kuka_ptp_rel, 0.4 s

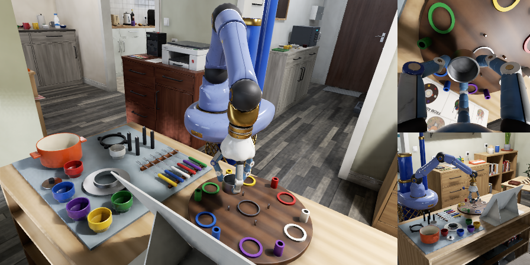R joints -36 44 7 80 -6 57 -57, 470 358 106, -1 -1 -100, -21 98 -1, 49, tips 0 -34 146, 28 16 146, -27 16 146. Torso joints 462. Base. Camera 997 620 531, -72 -54 -44, -62 79 6

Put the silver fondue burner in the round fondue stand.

PTP_REL {A1 -5.62, A2 5.22, A3 -1.41, A4 -3.29, A5 0.67, A6 -2.05, A7 3.98}
GRIP(34.4)
